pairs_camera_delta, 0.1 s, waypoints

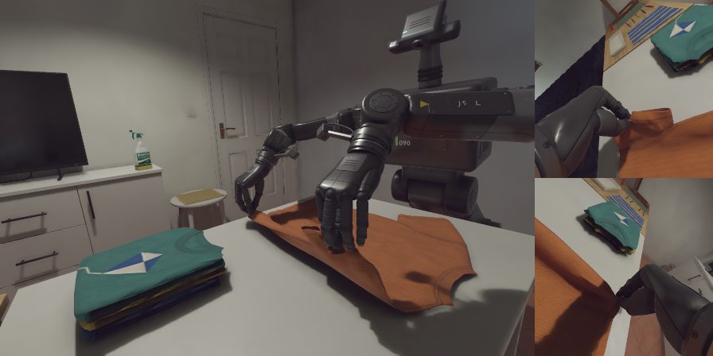R -50 94 710, -2 99 17, -81 8 -58, 0, tips 14 40 125, 21 51 126, 4 50 125, -12 47 122, -28 49 109. L 107 95 382, -2 99 16, 72 -10 68, 0, tips 14 -41 125, 22 -50 126, 6 -51 126, -12 -47 122, -28 -49 109. Base. Camera 293, -7 -97 -22

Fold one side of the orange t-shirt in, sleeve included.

R: position x=+7 y=-5 z=+4 rotation rx=-0.7 ry=-0.2 rz=+1.2 thumb thumb_x=+6 thumb_y=+40 thumb_z=-23 index index_x=-3 index_y=-24 index_z=-12 middle middle_x=+1 middle_y=-11 middle_z=-6 ring ring_x=+0 ring_y=+0 ring_z=+0 little little_x=+0 little_y=+1 little_z=+0 | L: position x=+22 y=-19 z=+12 rotation rx=+0.8 ry=+0.1 rz=-0.8 thumb thumb_x=+7 thumb_y=-40 thumb_z=-23 index index_x=-3 index_y=+23 index_z=-12 middle middle_x=-1 middle_y=+13 middle_z=-7 ring ring_x=+0 ring_y=+0 ring_z=+0 little little_x=+0 little_y=+0 little_z=+0
